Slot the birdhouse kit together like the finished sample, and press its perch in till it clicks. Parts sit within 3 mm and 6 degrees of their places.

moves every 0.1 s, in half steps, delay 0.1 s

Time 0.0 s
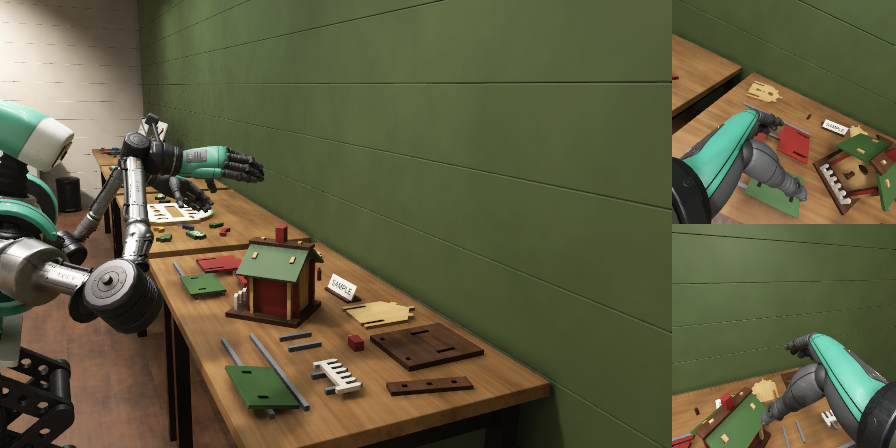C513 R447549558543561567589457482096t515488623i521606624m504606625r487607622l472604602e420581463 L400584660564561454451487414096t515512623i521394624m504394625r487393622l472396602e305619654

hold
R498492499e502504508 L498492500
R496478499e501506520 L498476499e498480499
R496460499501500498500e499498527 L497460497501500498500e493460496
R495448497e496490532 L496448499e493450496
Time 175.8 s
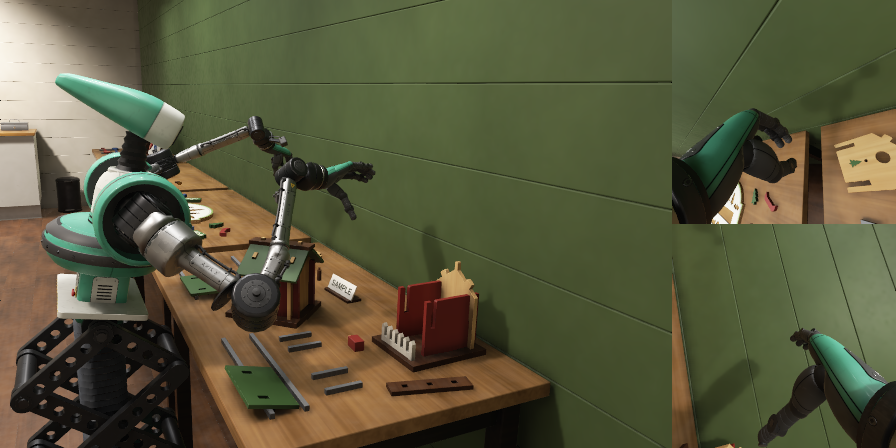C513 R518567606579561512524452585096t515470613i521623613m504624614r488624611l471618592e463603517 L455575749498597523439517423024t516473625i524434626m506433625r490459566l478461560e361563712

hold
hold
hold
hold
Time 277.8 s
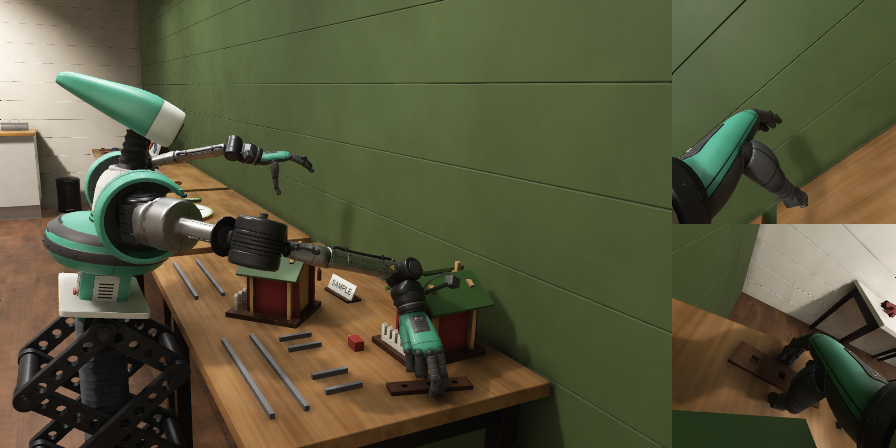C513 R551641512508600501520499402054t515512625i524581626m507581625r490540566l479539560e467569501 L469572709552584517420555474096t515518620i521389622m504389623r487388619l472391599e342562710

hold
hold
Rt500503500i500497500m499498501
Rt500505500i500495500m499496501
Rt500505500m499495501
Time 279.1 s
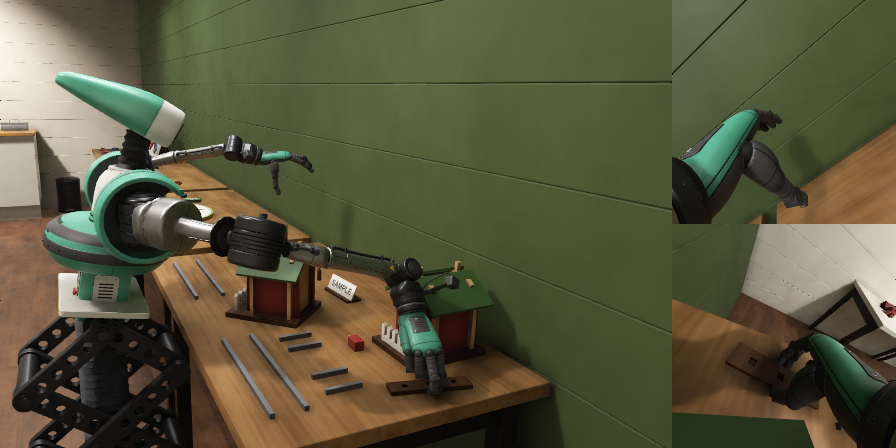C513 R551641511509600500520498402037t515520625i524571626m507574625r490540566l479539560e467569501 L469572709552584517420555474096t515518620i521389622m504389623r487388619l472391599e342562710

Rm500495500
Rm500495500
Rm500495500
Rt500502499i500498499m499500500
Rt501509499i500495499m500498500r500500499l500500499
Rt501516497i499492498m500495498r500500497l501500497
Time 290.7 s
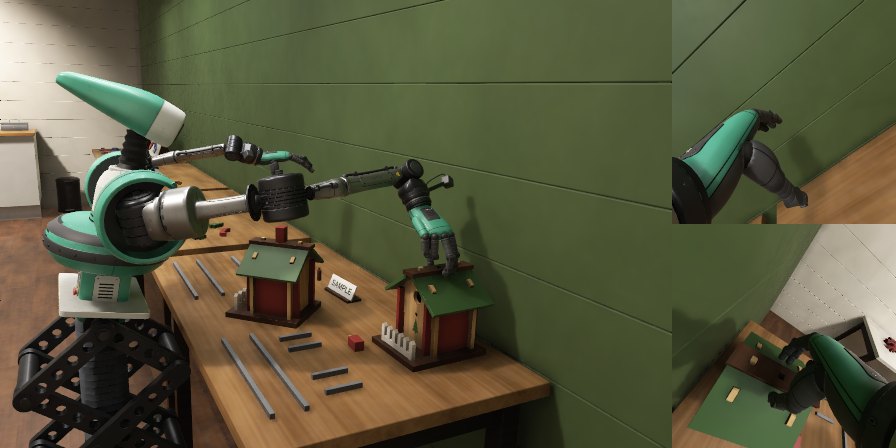C513 R561596560507600501544498410053t515513624i524581626m507580625r490541565l478540558e476553533 L469572709552584517420555474096t515518620i521389622m504389623r487388619l472391599e342562710

R500490500
R500472498l500499501
R494452501500496498500
R487436507497488495500
R483436513496480493500e490468470
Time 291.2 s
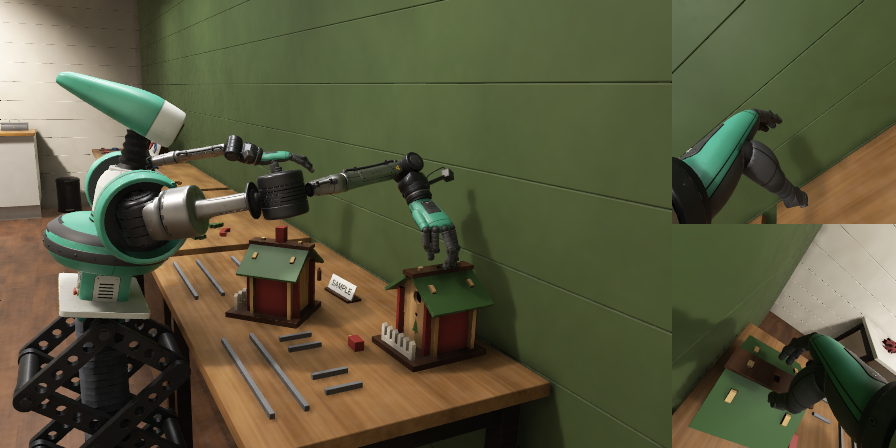C513 R561590560508600501545498411053t515513624i524581626m507581625r490541566l478539559e475551533 L469572709552584517420555474096t515518620i521389622m504389623r487388619l472391599e342562710

R479452516496472491500e487474456
R477468516495468489500e487484448
R479476514495466489500
R481482513495468489500
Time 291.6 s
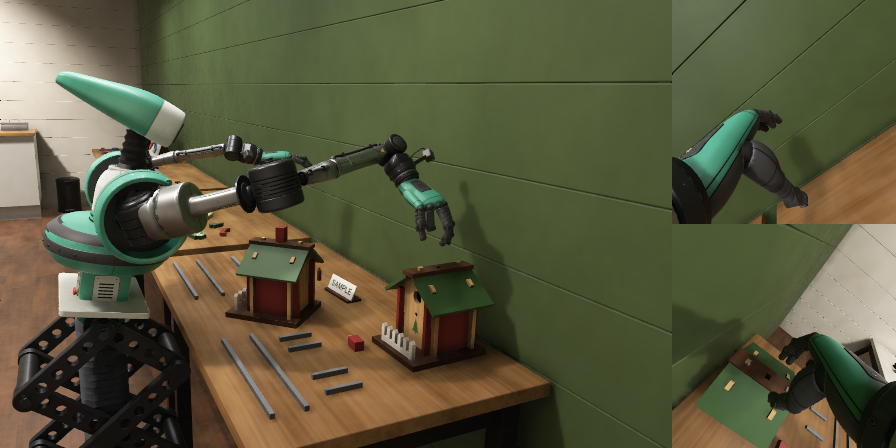C513 R557580564515599500561491421053t515513624i524581626m507581625r490541566l478539560e473546524 L469572709552584517420555474096t515518620i521389622m504389623r487388619l472391599e342562710

R481484513497468488500
R483488513498472490500
R486492508496480493500
R493496504499488496500
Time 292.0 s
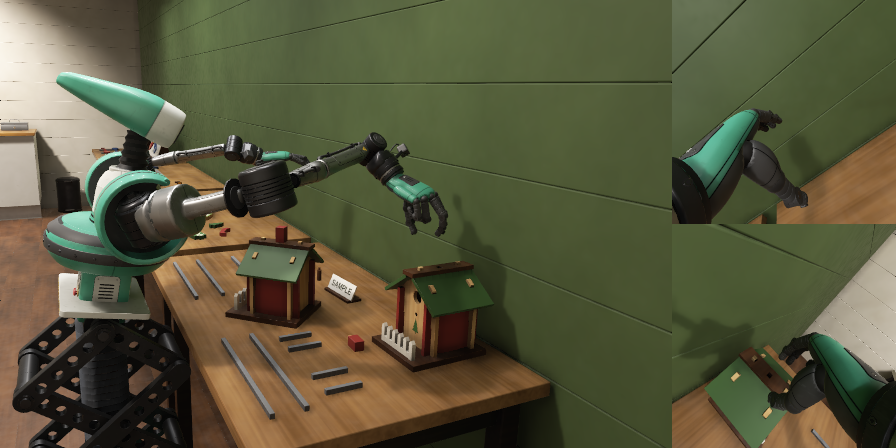C513 R553576566523597501576483437053t515513624i524581626m507581625r490541566l478539560e470546514 L469572709552584517420555474096t515518620i521389622m504389623r487388619l472391599e342563710

R499498502
hold
R500500500500500500500
hold
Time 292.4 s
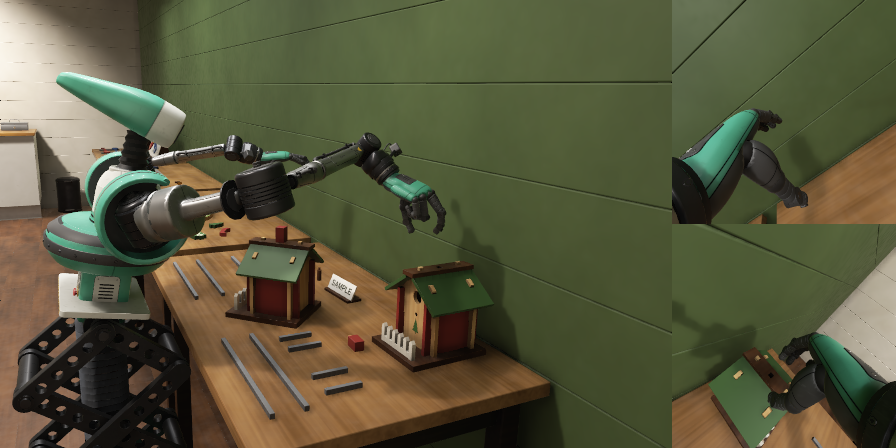C513 R552576567524597502579481442053t515513624i524581626m507581625r490541566l478539560e469546512 L469572709552584517420555474096t515518620i521389622m504389623r487388619l472391599e342563710

B500497498
B500490490
B499478480
B498467469
B497457461
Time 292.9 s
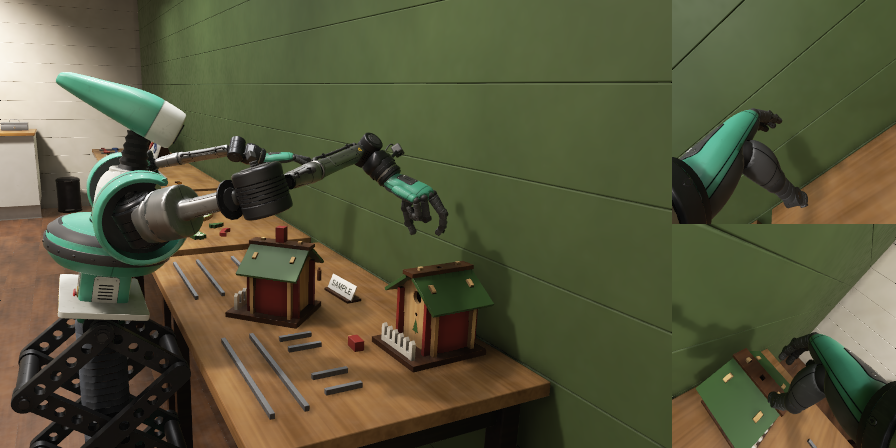C513 R553575559525597501577481440053t515513624i524581626m507581625r490541566l478539560e469546505 L474573704553584515420555476096t515518620i521389622m504389623r487388619l472391599e347563706

B496450454
R499500496500500500500 B496445449
B495443446
B495442446
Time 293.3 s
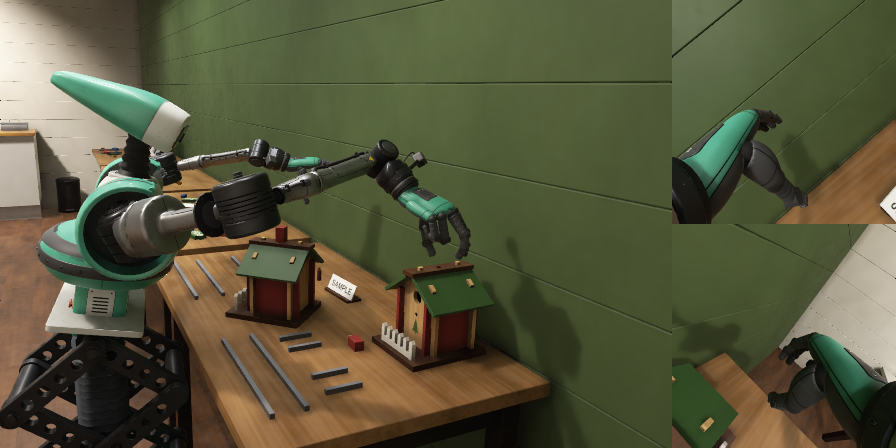C513 R556576513524597498569481430053t515513624i524581626m507581625r490541566l478539560e465546472 L497573667554584508417555488096t515518620i521389622m504389623r487388619l472391599e372563688

R498498499 B495444448
B496449452
B497456459
B498464467
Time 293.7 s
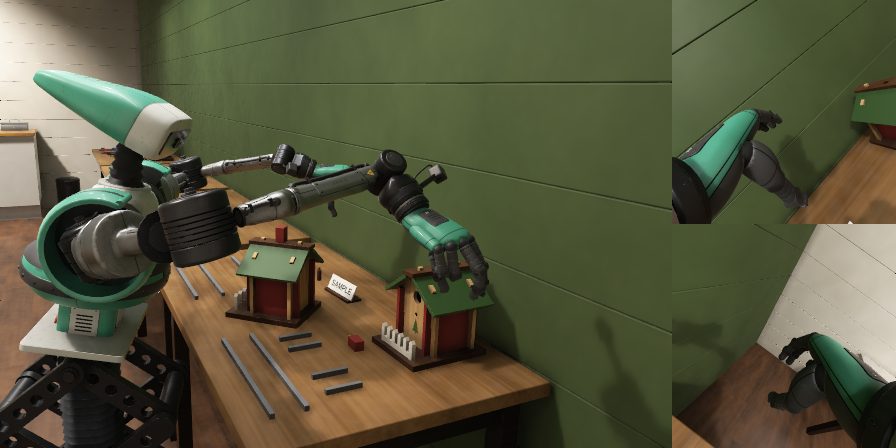C513 R551576460524597494557481420053t515513624i524581626m507581625r490541566l478539560e455546435 L517572622554584500416554501096t515518620i521389622m504389623r487388619l472391599e396563663

B499474476
B499486486
hold
hold
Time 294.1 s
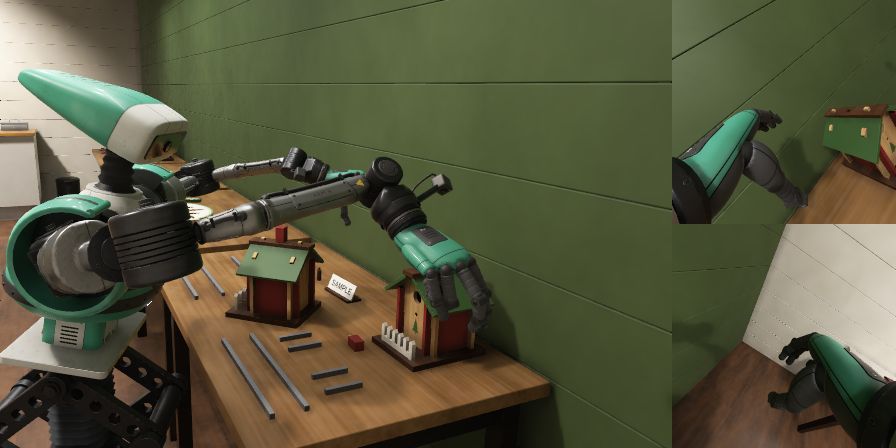C513 R546576435523597493551482416053t515513624i524581626m507581625r490541566l478539560e448546418 L524572599554584496416554507096t515518620i521389622m504389623r487388619l472391599e407563649

hold
hold
hold
hold
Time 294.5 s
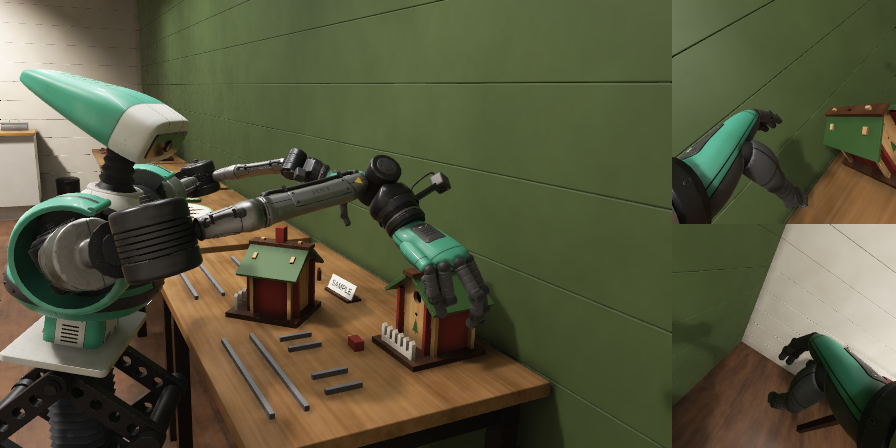C513 R545576437523597492551481416053t515513624i524581626m507581625r490541566l478539560e448546418 L524573601554584495417555507096t515518620i521389622m504389623r487388619l472391599e407563650

hold
hold
hold
hold
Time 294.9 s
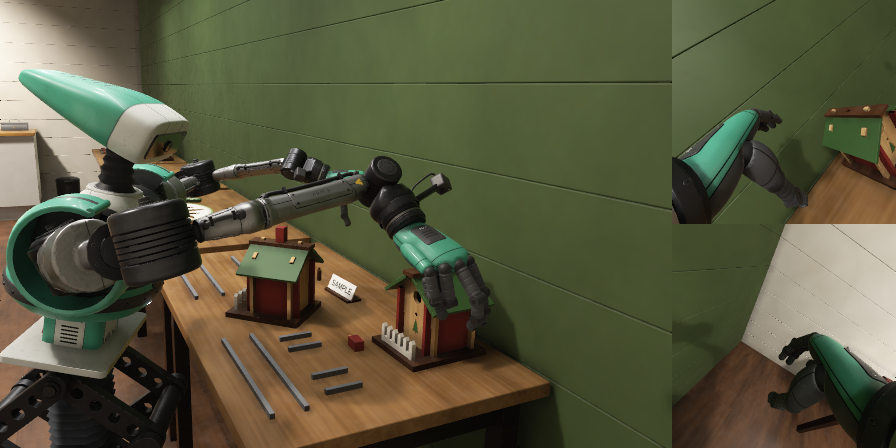C513 R545576436523597492550481416053t515513624i524581626m507581625r490541566l478539560e448546418 L524572600554584495417555507096t515518620i521389622m504389623r487388619l472391599e407563650

R495508520502494500500t500505500i500496500m500496500
R489518546504486501500i500498500m500498500r500500499
R485528568507478502500t500502500r500499500
R482532581509470502500t500503500i500497500m500498500
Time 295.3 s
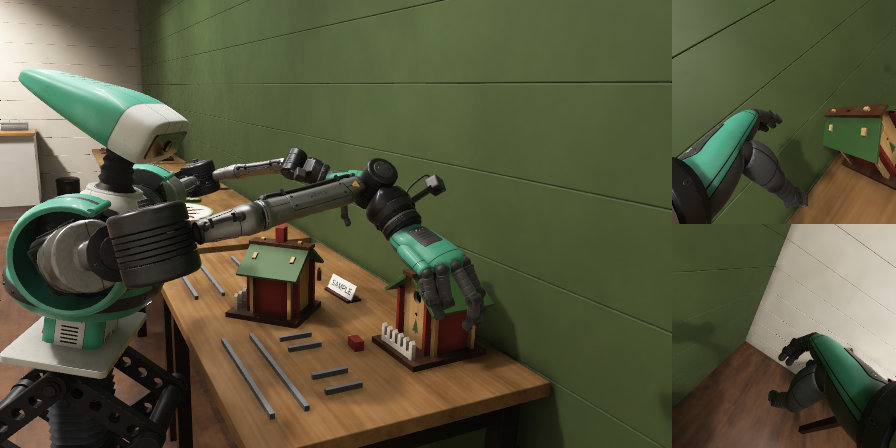C513 R544578441523597495555482418047t515516624i524578626m507578625r490541566l478539560e448547418 L524572600554584495417555507096t515518620i521389622m504389623r487388619l472391599e407563650

R481534586511466501500t501509499i500494499m500495499r500500498l501500498e493512489
R481536586511464501500t500502500i500498500m500499500r500500499l501500500e494508491
R481536586511464501500t500498500r500500501e499508496
R481534586511464501500i500502500r500500501l500500501
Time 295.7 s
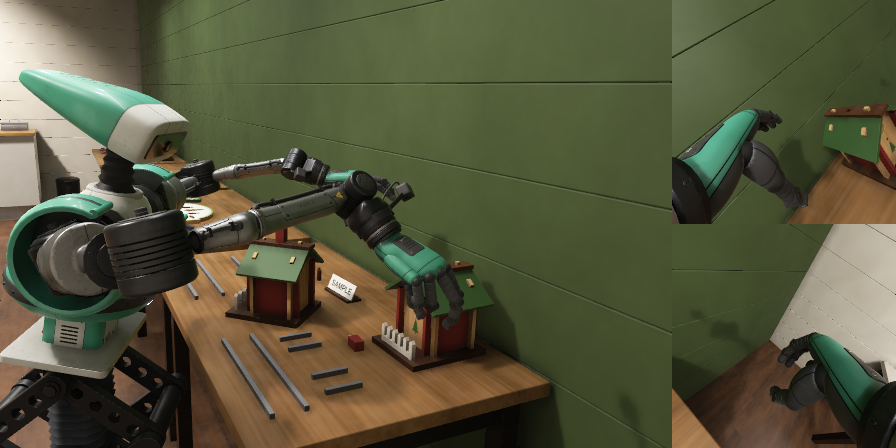C513 R540585460522597507573488432038t516522624i524574625m507575625r490540565l479539559e447550416 L524572600554584495416555507096t515518620i521389622m504389623r487388619l472391599e407563650

R481534586513464501500
R482536583513464501500t500499500
R484536583511464503500
R482536583511464503500e513508511
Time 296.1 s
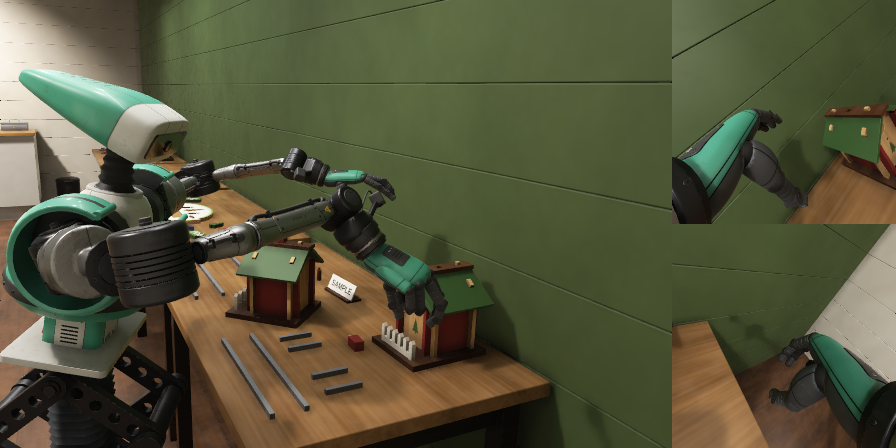C513 R536593479517596520588494454044t515517624i524576625m507577625r490540566l479539560e448553416 L524572600554584495417555507096t515518620i521389622m504389623r487388619l472391599e407563650

R483538585511464501500
R483538585511464501500
R483538585513466501500
R483538585513466501500
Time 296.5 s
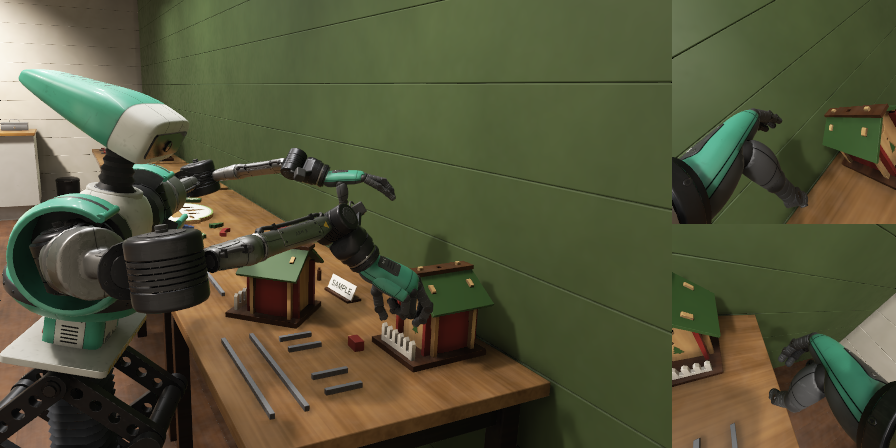C513 R531602498508595531598499479044t515517624i524576625m507577625r490540566l479539560e451556419 L524572600554584495417555507096t515518620i521389622m504389623r487388619l472391599e407563650

R483540587511464501500e523516525
R484540589511464501500e527514532
R482540589511466501500
R482546589511466501500
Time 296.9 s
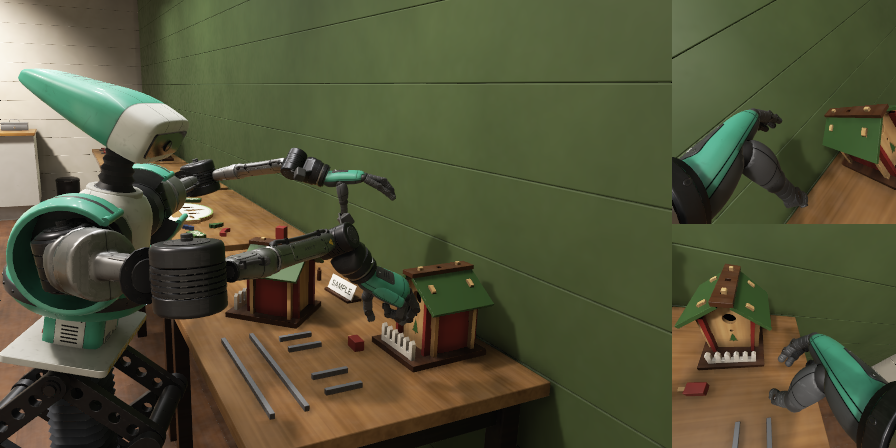C513 R527610517497592539600501505044t515517624i524576625m507577625r490540566l479539560e457560425 L524572600554584495417555507096t515518620i521389622m504389623r487388619l472391599e407562650

R482546591513466501500
R482548591511466501500e529532550
R484548589508470500500e526530553
R484548583508476500500e525532556
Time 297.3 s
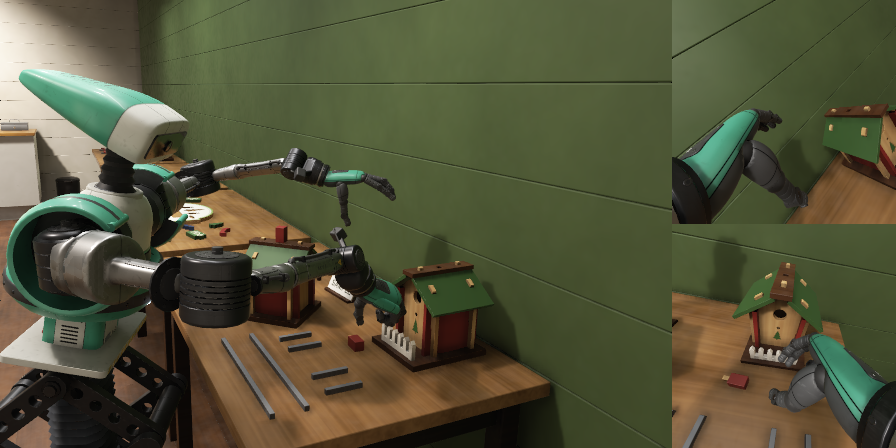C513 R522620537484588544595501531044t515517624i524576625m507577625r490540566l479539560e463567435 L524572600554584495417555507096t515518620i521389622m504389623r487388619l472391599e407563650

R487540561506486500500
R491532537
R496516516
R499506502500500500500
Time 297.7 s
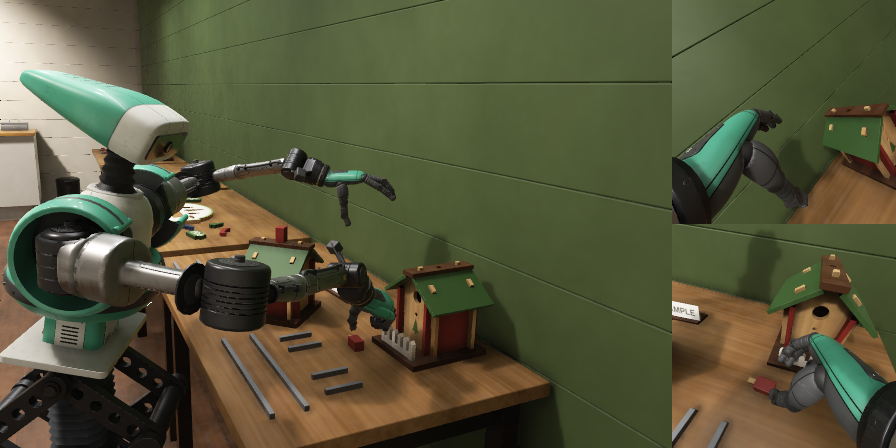C513 R519629551479587545591500542044t515517624i524576625m507577625r490540566l479539560e467572444 L524572600554584495416555507096t515518620i521389622m504389623r487388619l472391599e407563650

hold
hold
hold
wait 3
R487516505500502500500
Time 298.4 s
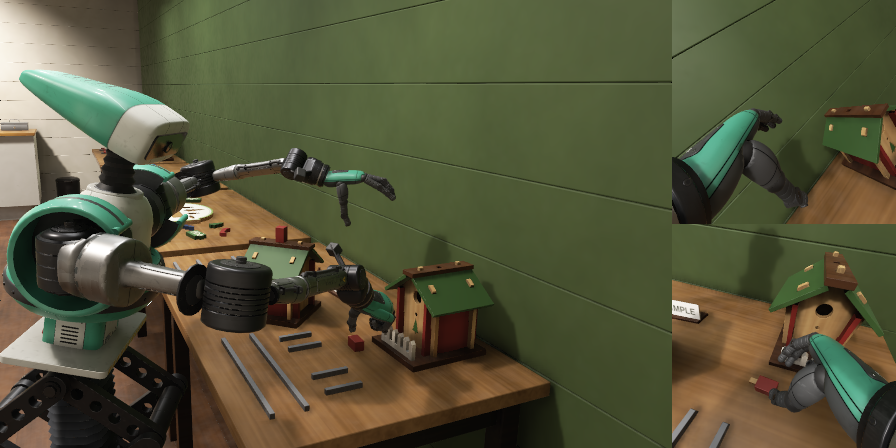C513 R519630551479587545591500542044t515517624i524576625m507577625r490540566l479539560e467573445 L524572600554584495417555507096t515518620i521389622m504389623r487388619l472391599e407563650

R476532510500504500500
R478538510500504500500
R486532508500504498500
R491528506
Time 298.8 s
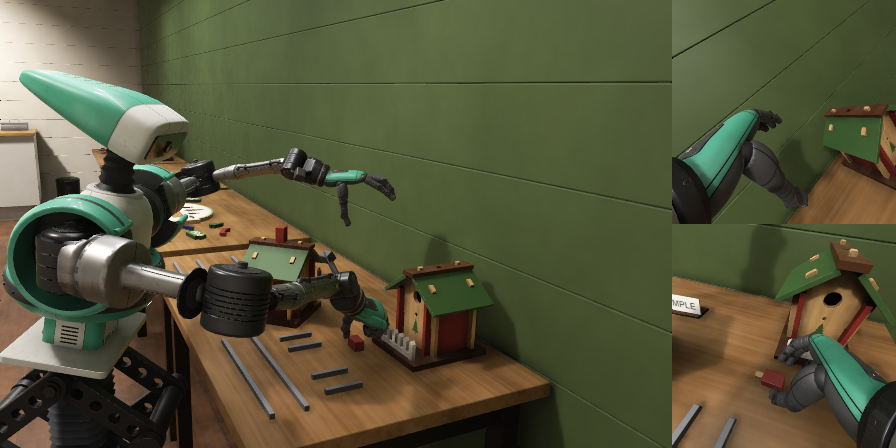C513 R516635553480587546591500540044t515517624i524576625m507577625r490540566l479539560e467575445 L524572600554584495416555507096t515518620i521389622m504389623r487388619l472391599e407563650

R495524505
R499516502
hold
hold
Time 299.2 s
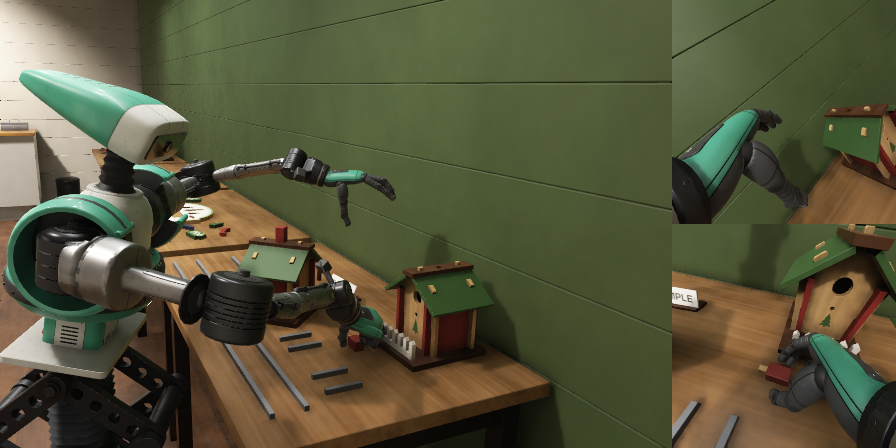C513 R514640554481587546592500539044t515517624i524576625m507577625r490540566l479539560e467578446 L524572600554584495417555507096t515518620i521389622m504389623r487388619l472391599e407563650

hold
Rt500505500i500495500m500495500
hold
Rt500505500i500495500m500495500
Rt500504500i500495500m500495500
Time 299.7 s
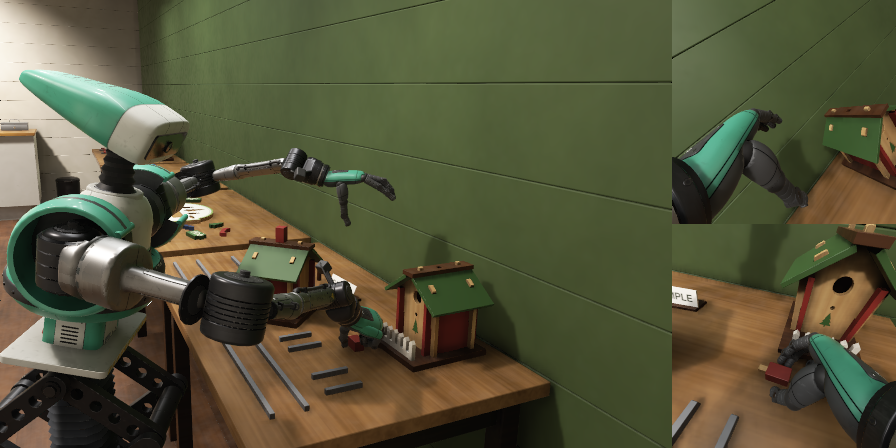C513 R514640554481587546592500539036t515521624i524572625m507573625r490540566l479539560e467578446 L524572600554584495417555507096t515518620i521389622m504389623r487388619l472391599e407563650

Rt500504500i500495500m500495500
Rt500504500i500495500m500495500
Rt500504500i500495500m500495500
Rt500504500i500495500m500495500
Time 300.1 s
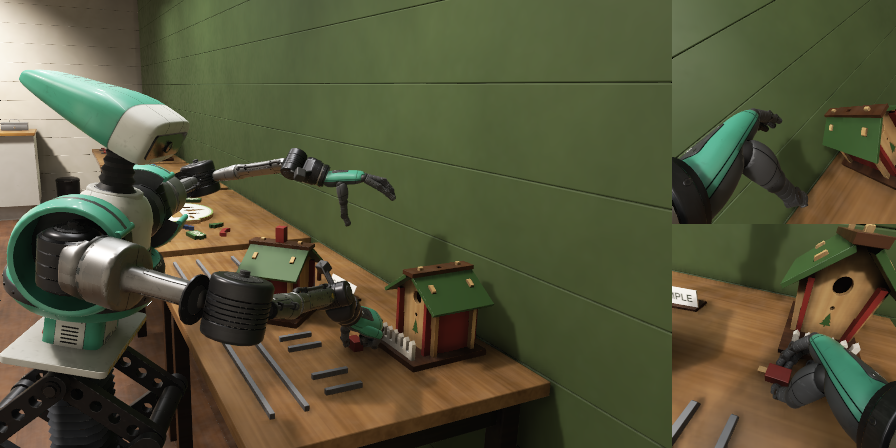C513 R514640554481587546592500539026t515525624i524566625m507567625r490540566l479539560e467578446 L524572600554584495417555507096t515518620i521389622m504389623r487388619l472391599e407563650

Rt500505500i500495500m500495500
Rt499500500i500497500m500495500
Rt500505499m500498499
Rt501512497i499495498m499496498r500500498l500501498
Rt502519494i499493497m499494496r500500497l501500497
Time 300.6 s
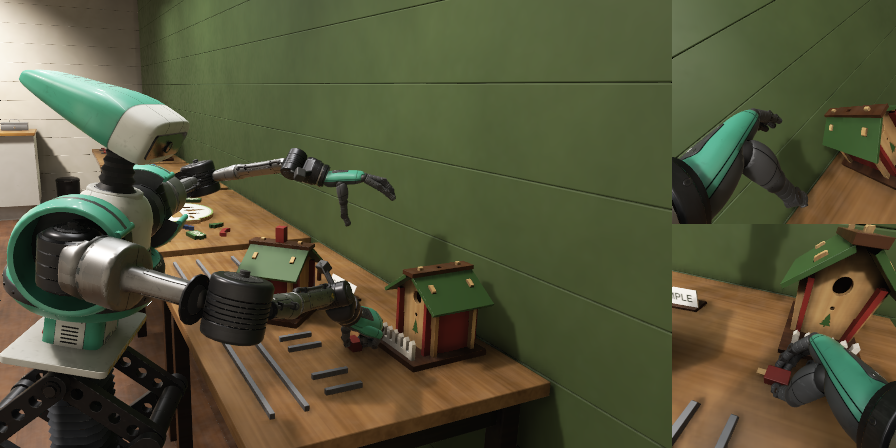C513 R514640554481587546592500539021t515527625i524562626m507563626r490540566l479539559e467578446 L524572600554584495417555507096t515518620i521389622m504389623r487388619l472391599e407563650

Rl501500497
Rt501518495i499491498m500492497r500500497l501501497
Ri498490497m500491497r500500497l501501498
Rl500500498
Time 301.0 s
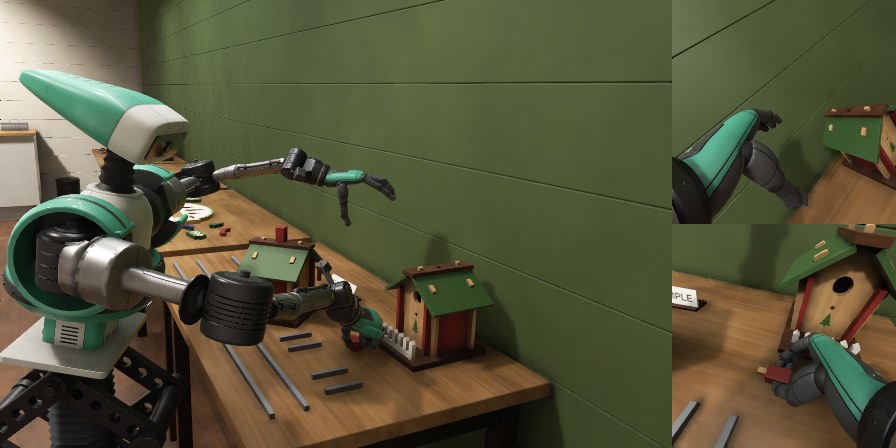C513 R514640554481587546592500539019t515529624i524563626m506563625r490540562l479540556e467578446 L524572600554584495417555507096t515518620i521389622m504389623r487388619l472391599e407563650

Rr500500497l500500498
hold
R500496500r500501497l500501498
R500492500
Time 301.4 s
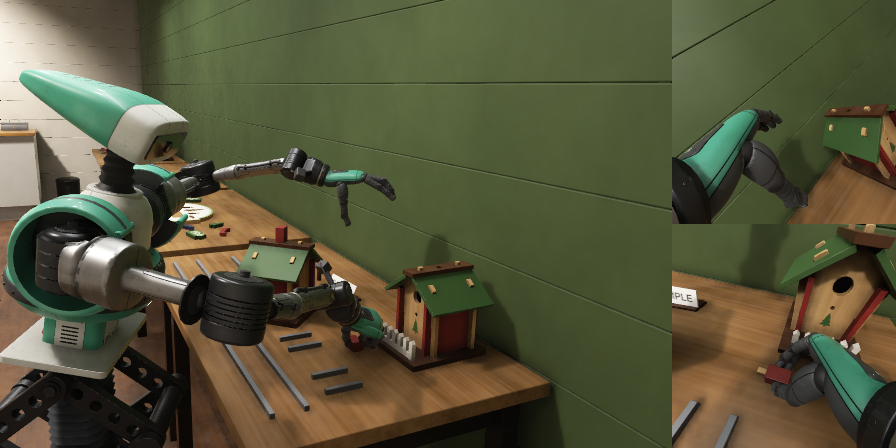C513 R514640554481587546592500539019t515528624i523562625m507563625r490540559l479540553e467578446 L524572600554584495417555507096t515518620i521389622m504389623r487388619l472391599e407563650

R500484500e500486500
R500476500m499492497r500501498l500501499e501482498
R500460500e501478496
R500444500e500472494
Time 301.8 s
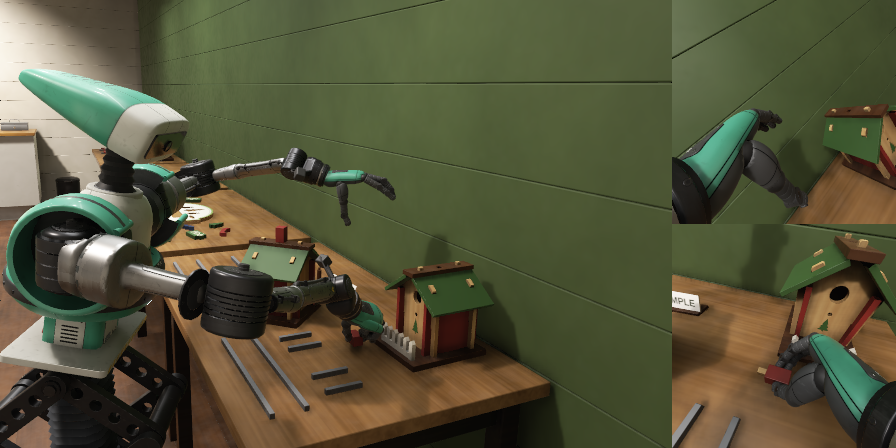C513 R514636554481587546592500539019t515528624i523562625m506563625r490541557l478541552e467576446 L524572600554584495416555507096t515518620i521389622m504389623r487388619l472391599e407562650

R504420501r499501499l500501499e500460492
R504404501e500456494
R509394502499496496500e499454496
R513390503498492490500e498452500
